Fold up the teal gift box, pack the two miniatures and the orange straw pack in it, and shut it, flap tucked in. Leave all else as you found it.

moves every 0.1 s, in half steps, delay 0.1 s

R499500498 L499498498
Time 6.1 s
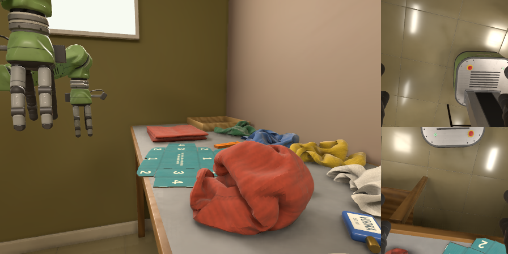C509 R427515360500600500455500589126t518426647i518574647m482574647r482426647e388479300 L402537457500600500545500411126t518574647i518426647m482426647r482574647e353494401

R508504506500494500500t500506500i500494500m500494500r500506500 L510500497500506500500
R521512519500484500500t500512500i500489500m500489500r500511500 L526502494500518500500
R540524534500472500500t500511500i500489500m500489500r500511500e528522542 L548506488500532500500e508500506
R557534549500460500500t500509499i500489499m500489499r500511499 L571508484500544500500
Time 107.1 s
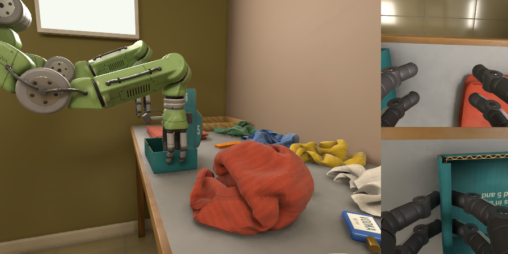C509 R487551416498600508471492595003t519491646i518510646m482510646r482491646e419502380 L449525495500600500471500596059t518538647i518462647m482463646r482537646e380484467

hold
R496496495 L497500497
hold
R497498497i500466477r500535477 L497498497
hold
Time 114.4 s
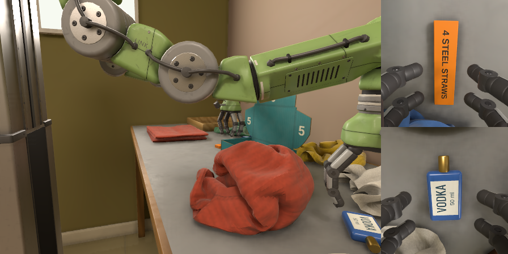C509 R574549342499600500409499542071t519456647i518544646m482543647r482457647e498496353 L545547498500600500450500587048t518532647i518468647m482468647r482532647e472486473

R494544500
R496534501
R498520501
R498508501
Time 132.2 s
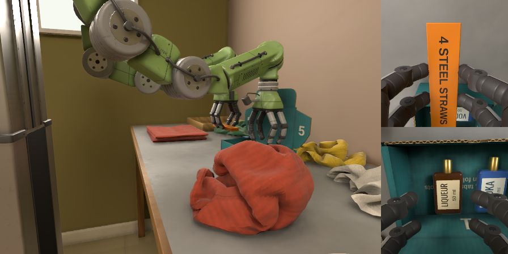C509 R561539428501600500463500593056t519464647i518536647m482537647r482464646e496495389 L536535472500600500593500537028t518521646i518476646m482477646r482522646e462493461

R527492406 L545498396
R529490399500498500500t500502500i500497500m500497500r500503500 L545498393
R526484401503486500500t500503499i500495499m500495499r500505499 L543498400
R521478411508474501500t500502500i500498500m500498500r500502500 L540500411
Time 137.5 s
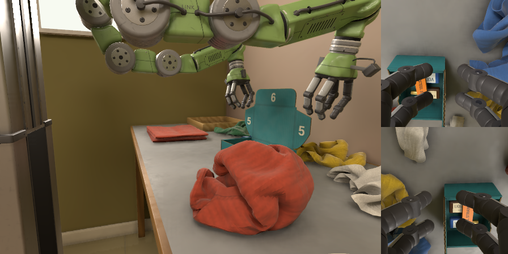C509 R587516401490597524407500463025t519479647i518521646m482521647r482480646e518468373 L553516485509597476593500537026t518521647i518479647m482479646r482521647e477476475

R490508513 L504508486
R484516527t500502500i500498500m500497500r500502500 L508516469t500497500i500502500m500502501r500497500
R481522540t500504499i500495499m500495499r500505499 L512520458t500496499i500506499m500504499r500495499
R479524547t500502500i500498500m500498500r500501500 L514524454t500497500i500503500m500502500r500497500
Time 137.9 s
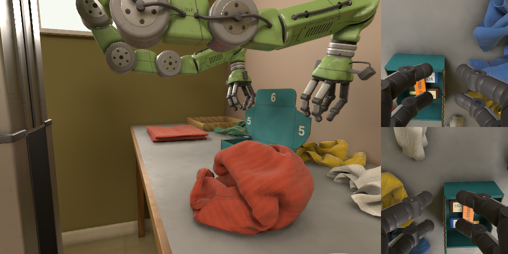C509 R586518404490597523407499463024t519480647i518521646m482520647r482480646e517469374 L555518483509597476593501538025t518520647i518479647m482479647r482520647e478477474

R478524542t500503499i500497499m500497499r500503499 L513524457t500497499i500503499m500503499r500497499
R482520534t500508498i500490497m500490497r500510497 L511520464t500493498i500509497m500509497r500491497
R490508519t500504500i500496500m500496500r500503500 L507510478t500496500i500505500m500504500r500495500
Rt500503501i500498501r500502501 Lt500497501m500503501
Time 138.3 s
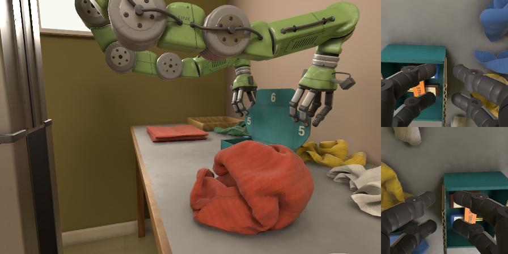C509 R583523412490597523407500463015t519485646i518516645m482515646r482484645e514474378 L558523474509597476593501537015t518515646i518484646m482484646r482515646e479480470

R497498500t500502501i500500502m500499502r500500502 Lt500498501i500501502m500501502r500499502
Rt500504500i500498501m500497501r500502501 Lt500496501i500504501m500503501r500497501
Rt500505500i500496500m500496500r500504500 Lt500495500i500505500m500505500r500495500
Rt500504500i500495500m500495500r500504500 Lt500495500i500506500m500505500r500494500
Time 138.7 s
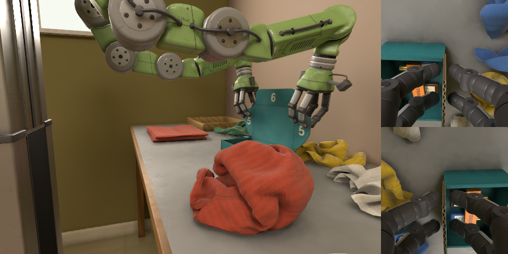C509 R582524413490597524407500463007t519489646i518513646m482512647r482487646e514474378 L559524473509597476593500537006t518511647i518489647m482487647r482511647e479480470

Rt500504500i500495500m500495500r500504500 Lt500495500i500506500m500505500r500494500
Rt500502500i500496500m500495500r500504500 Lt500499500i500501500m500505500r500499500
Rt500499500i500501500m500500499r500504500 Lt500493497i500510495m500509496r500490496
Ri500501500m500501499r500502500 Lt500483491i500524486m500522487r500476486
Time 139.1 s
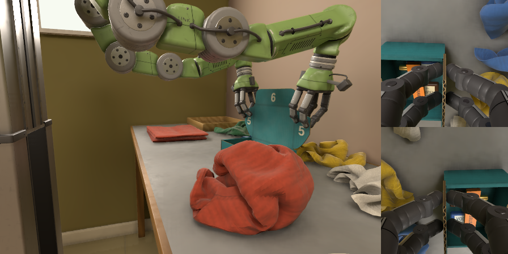C509 R582523413490597524407500463001t519492647i518509647m482508647r482491646e514474378 L559524473509597476593500538000t518508648i518491648m482491647r482508648e479480470

Rt500511495i500485493m500484492r500514493 Lt500475484i500535476m500533477r500465476
Rt500521489i500471483m500470483r500527484 Lt500474483i500537474m500535476r500464474
Rt500526484i500463475m500462475r500535475
R496498498500502500500i500465476r500534476 Lm500534477
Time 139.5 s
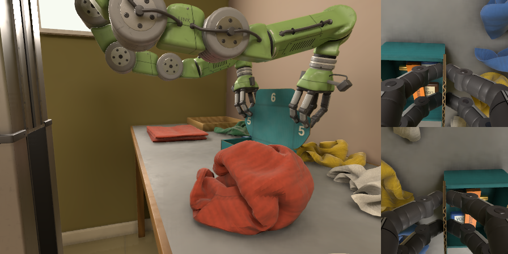C509 R582524413490597524407500463000t519494646i518507646m482507646r482493646e514474378 L559524473509597476593501537000t518505646i518493646m482493646r482506646e479480470

R492496499500512500500m500465476 L494496500500490500500
R486496502500524500500 L492496499500480500500
R481498503500536500500 L489498499500468500500
R479498503500546500500 L486498499500460500500
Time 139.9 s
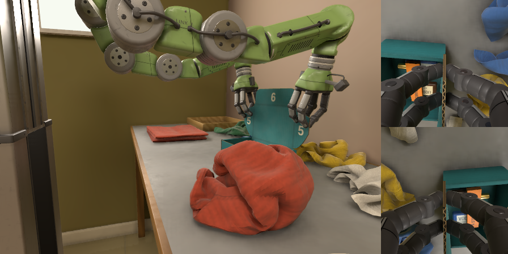C509 R581524414492597524404499472000t519494646i518507646m482506646r482494645e512476378 L558524473511597477590501544000t518505646i518493646m482493646r482506646e478481469

R477498504500550500500 L486498496500456500500
R477498504500550500500 L488498495500456500500
R478498505500550500500 L488498495502454499500
R480500507502550499500 L488498495500454497500
